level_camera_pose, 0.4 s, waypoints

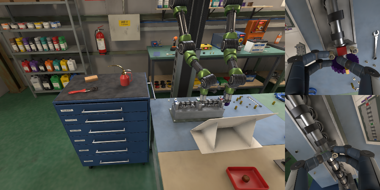R 450 648 864, 0 100 0, -28 1 -96, 5, tips 0 -9 129, 12 11 131, -12 14 131. L 641 649 870, 0 100 0, 28 0 96, 12, tips 0 18 131, 12 -15 131, -12 -7 131. Base. Camera 802, -1 56 83, 100 2 0
R612662466500600500472501404005t500500500i500500500m500500500 L660662468500600500528500596012t500500500i500500500m500500500 B500500500

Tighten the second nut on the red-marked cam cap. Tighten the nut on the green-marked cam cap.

R613662466500600500406500466000t500508494i500492496m500491496 L659662468499600500594501535004t500494497i500504499m500501498 B500500499
